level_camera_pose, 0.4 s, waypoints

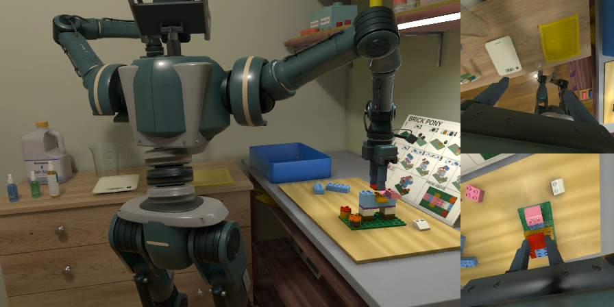R 409 342 1010, -1 100 -1, 11 -1 -99, 30. L -282 63 1444, 0 100 0, 95 0 -32, 110. Base. Camera 465, -1 23 97, 100 4 0
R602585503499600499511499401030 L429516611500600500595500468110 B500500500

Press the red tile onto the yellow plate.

R602588502500600499511499401000
